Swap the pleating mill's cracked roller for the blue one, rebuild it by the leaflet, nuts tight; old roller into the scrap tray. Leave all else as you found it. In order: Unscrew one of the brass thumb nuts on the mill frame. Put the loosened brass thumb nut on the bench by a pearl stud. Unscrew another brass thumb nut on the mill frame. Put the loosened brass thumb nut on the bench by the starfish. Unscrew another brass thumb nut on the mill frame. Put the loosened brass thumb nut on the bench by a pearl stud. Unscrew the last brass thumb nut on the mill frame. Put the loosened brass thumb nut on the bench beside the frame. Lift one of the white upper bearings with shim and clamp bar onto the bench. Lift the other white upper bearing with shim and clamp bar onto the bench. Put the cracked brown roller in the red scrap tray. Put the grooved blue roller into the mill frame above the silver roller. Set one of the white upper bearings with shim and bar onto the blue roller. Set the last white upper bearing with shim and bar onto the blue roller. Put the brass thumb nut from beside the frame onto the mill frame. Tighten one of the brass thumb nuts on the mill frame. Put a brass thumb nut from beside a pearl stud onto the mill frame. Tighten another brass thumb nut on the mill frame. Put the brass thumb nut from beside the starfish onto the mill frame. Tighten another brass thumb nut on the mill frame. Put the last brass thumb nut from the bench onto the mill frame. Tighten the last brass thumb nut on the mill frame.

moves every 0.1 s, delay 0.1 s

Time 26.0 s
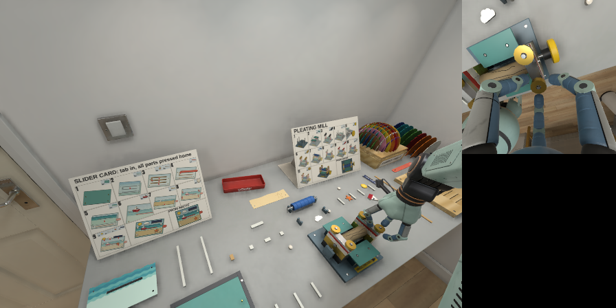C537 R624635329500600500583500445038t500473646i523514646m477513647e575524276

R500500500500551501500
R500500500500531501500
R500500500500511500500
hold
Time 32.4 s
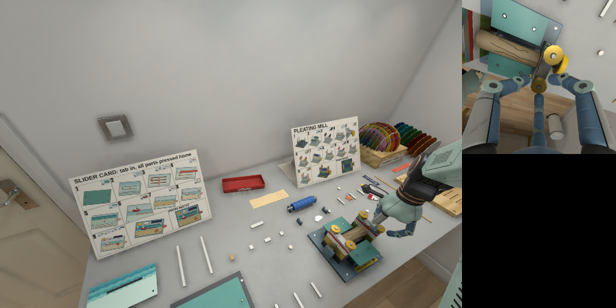C537 R624634329500600500600500504036t500474646i523513646m478513646e575524276

R500500500501554500500
R500500500500554500500
R500500500500555501500
R500500500500554500500
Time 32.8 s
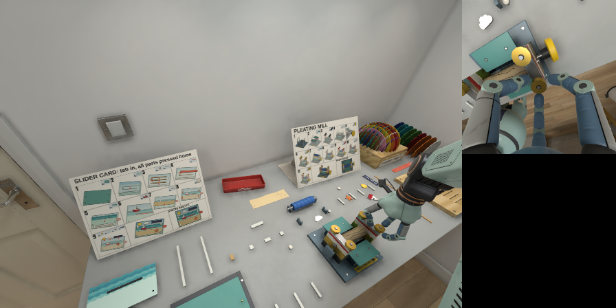C537 R624634329500600500578500438036t500474646i523513646m478513646e575524275

R500500500500554500500
R500500500501553500500
R500500500500551500500
R500500500500532500500
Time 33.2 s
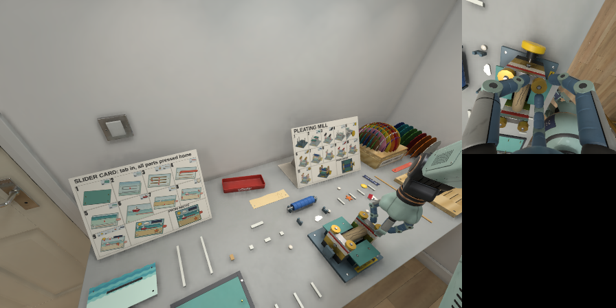C537 R624634329500600500500500400036t500474646i523513646m478513646e575524275

R500500500500511500500
hold
hold
Rt500505500i495497500m504498500
Rt500501500i498499500m501499500
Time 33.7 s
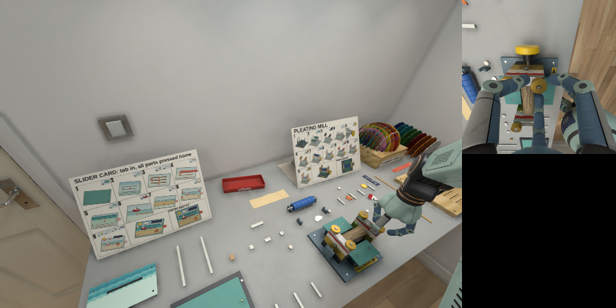C537 R624634329500600500490500400035t500474646i523513646m478513646e575524275

R500500500500499500500t500506498i492495497m507496497
R500500500500498500500t500504500i496498500m503498500
R500500500500495500500t500503501m502499501
R500500500500490500500t500499500i500500501m500500501
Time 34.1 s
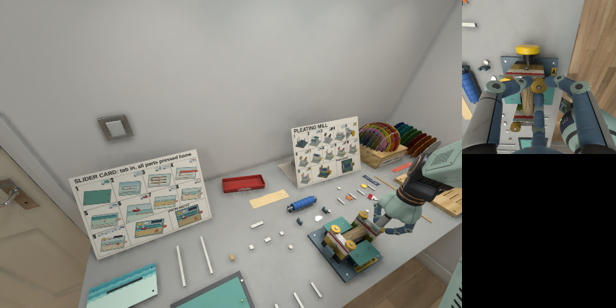C537 R624634329500600500494500400025t500479646i517510646m482510646e575524275

R500500500500481500500t500505497i492495496m508496496
R500501500500471500500t500511494i486491491m515492491
R500500500500461500500t500512494i484490490m516491490
R500500500500453500500t500511495i485491491m516493492
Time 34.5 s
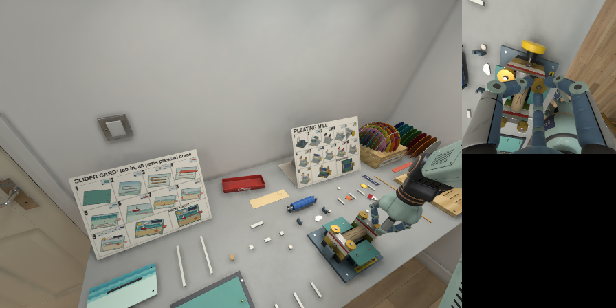C537 R624635329500600500527500404022t500481645i516509645m483508645e575524275

R500499500500449500500
R500499500500447500500
R500499500500448499500
R500499500500449499500
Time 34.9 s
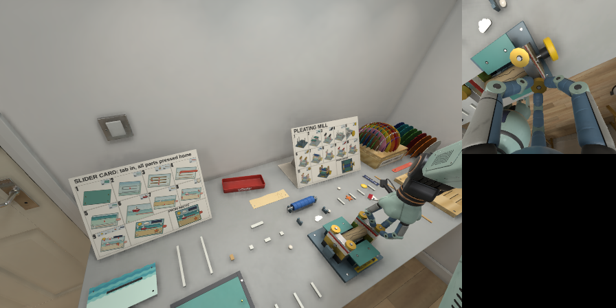C537 R624635329500600500586500449021t500481645i515510645m483508645e575524275

R500500500500448500500
R500500500500448500500
R500499500500448500500
R500499500499448499500m516495492
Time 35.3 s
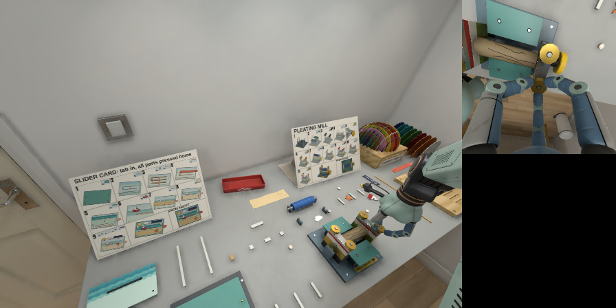C537 R624635329500600501597500524021t500481645i515510645m483508645e575524275

R500500500499448499500
R500500500500448500500
R500500500500448500500
R500500500500448500500
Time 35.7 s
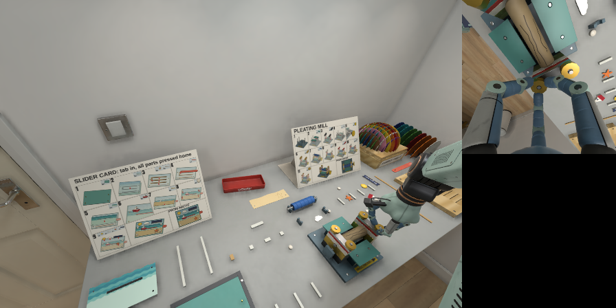C537 R624635329500600500552500585021t500481645i515510645m483508645e575524275

R500500500500448499500
R500500500500449499500
R500500500500448500500
R500500500499448500500i486490491m516495492
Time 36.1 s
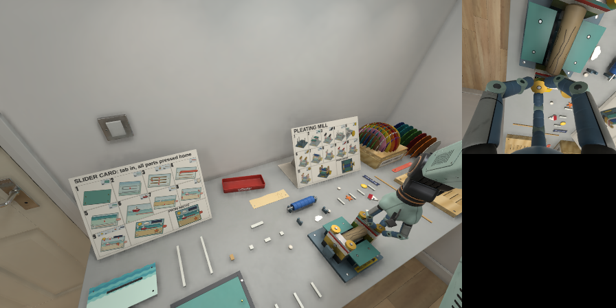C537 R624634329500600501468499595021t500481645i515510645m483509645e575524275

R500500500500448499500
R500500500500449499500
R500500500500448500500
R500500500500448500500
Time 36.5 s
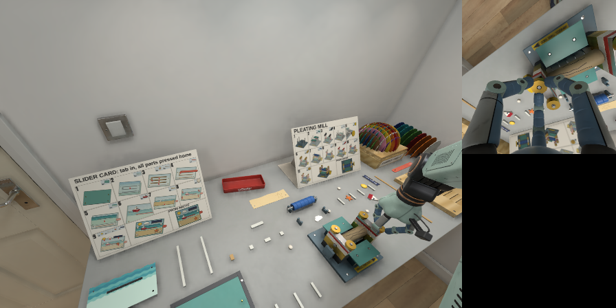C537 R624634329500600500410500544021t500481645i516509645m484509645e575524275

R500500500500449499500
R500500500500448499500
R500500500500448500500
R500500500500452500500
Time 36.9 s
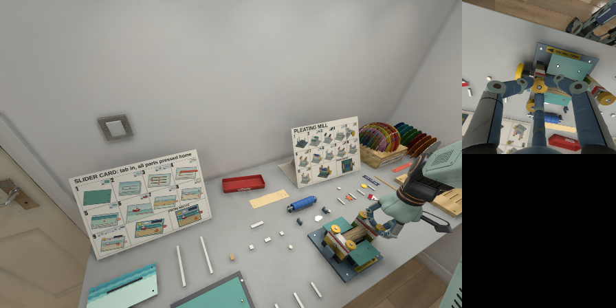C537 R624634329500600500403500478021t500482645i517509645m484510644e575524275

R500499500500471499500
R500497500500490499500
R500495500i484492491m514494493
R500495500
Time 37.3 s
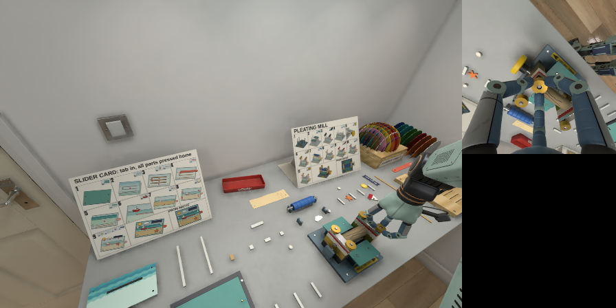C537 R624634329500600500417500445021t500482645i517509645m484510644e575523275

R500497500
hold
hold
R500492500
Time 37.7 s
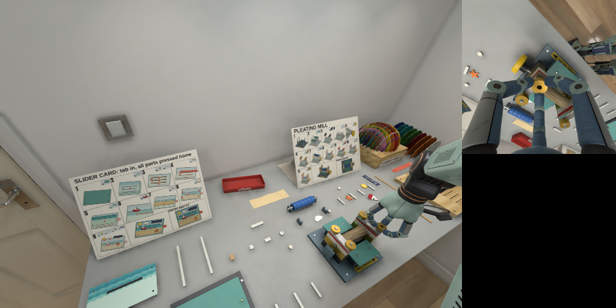C537 R624632329500600500416500445021t500482645i517509645m484510644e574523275

R502484501500504500500
R508483505500519500500
R514486510500536501500
R517491513500547501500
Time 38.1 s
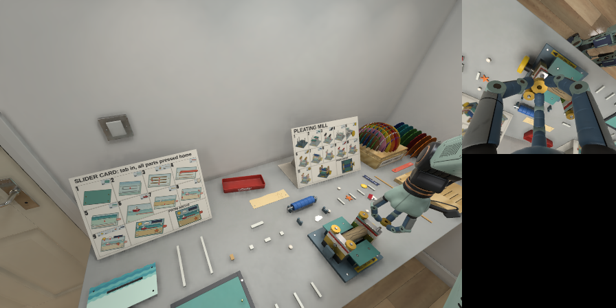C537 R626627331500600500407500462021t500482645i517509645m484510644e574522274

R517495514500552500500
R517498514500555500500
R517500513500555500500i483492491
R518500513500554500500
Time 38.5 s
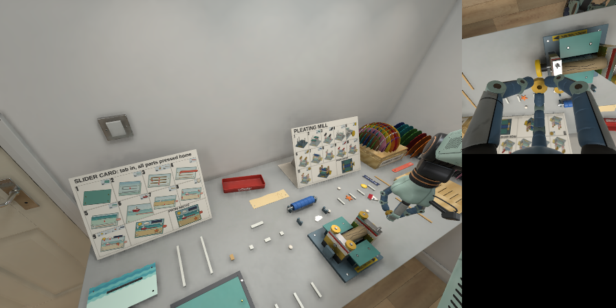C537 R633625337500600500408500539021t500482645i517509645m484510644e579526278

R518500513501554500500
R517500513501554500500
R517500513501555500500
R517500513500555500500
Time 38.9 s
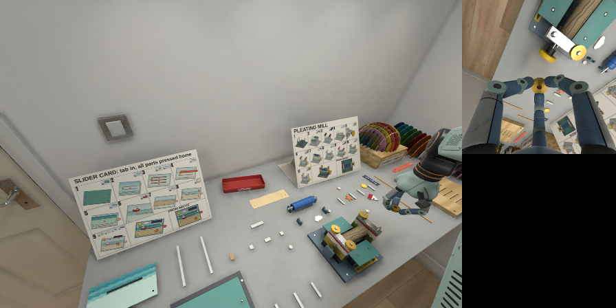C537 R641625342500600500466500594021t500482645i516509645m484510644e584531282

R518500513501554500500
R518501514501555500500
R517502513501555501500
R516505513501555500500
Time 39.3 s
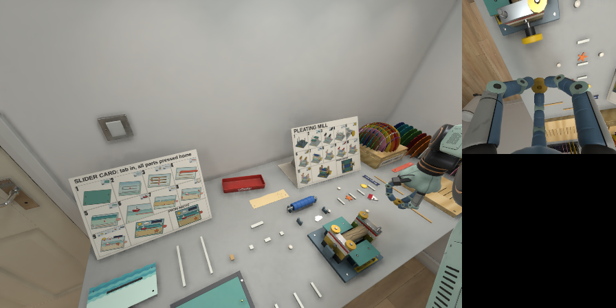C537 R649625348500600500545500589021t500482645i516509645m484510644e590538287

R516509512500555500500
R514515511500552500500
R512523509501547500500
R508534506501529500500i483493491m513493494
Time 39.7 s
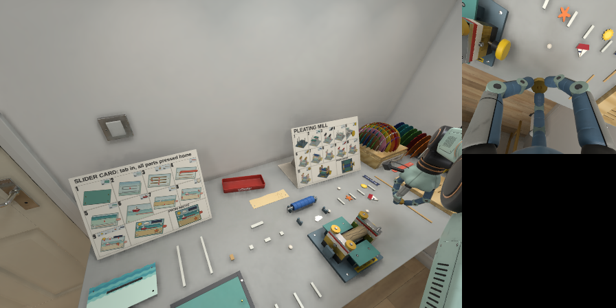C537 R655630353500600499595500531021t500482645i516509645m484510644e597546292

R505544503501511500500
R502549502
R500548501500500499500t501509496i483491491m515494493
R499538500
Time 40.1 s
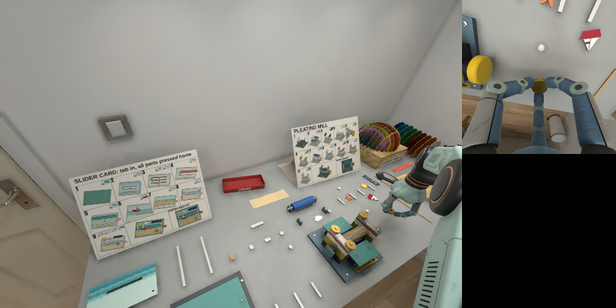C537 R657651355500600500599500513021t500482644i515511645m483509645e601556297

R499530500
R500522500
R500517500
R500509500
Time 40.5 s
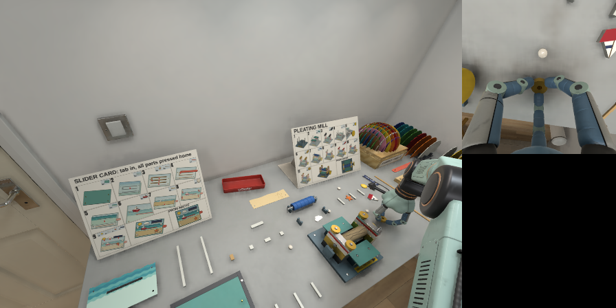C537 R657662355500600500599500513021t500482644i515510645m483509645e603560299

hold
hold
Rt500505498i492495496m508497497
Rt500499500i499500500m500499500
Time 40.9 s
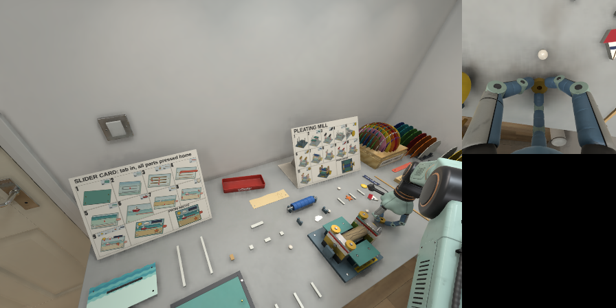C537 R657663355500600500599500513022t500482645i516510645m483509645e603561299

Rt500498500i502501500m498501500
Rt500496500i503502500m496502500
Rt500496500i503502500
hold
Rt500497501i503501501m498502501
